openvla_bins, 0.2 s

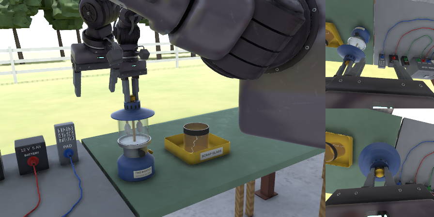R -104 -36 877, 4 97 25, -71 20 -68, 24. L -174 -51 681, -20 76 62, -86 16 -48, 78. Base. Camera 452, -4 -97 -25

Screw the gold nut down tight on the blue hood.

128 128 128 128 128 128 29 128 128 128 128 128 128 181 128 128 128
